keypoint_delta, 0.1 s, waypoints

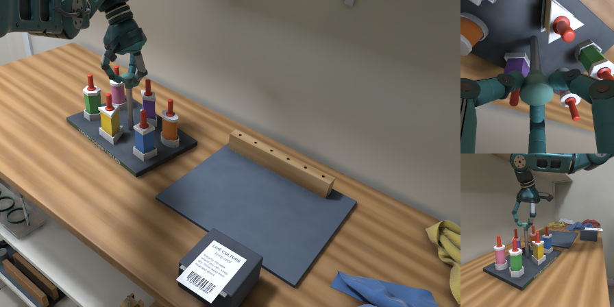R -210 530 978, -1 99 15, -77 -10 63, 31, tips 0 -25 152, 20 11 151, -21 12 152. Base. Camera 711, 6 61 79, 100 -10 0

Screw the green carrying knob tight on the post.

R508499501500501512473500481t500498500i501501500m499501500 B500500500
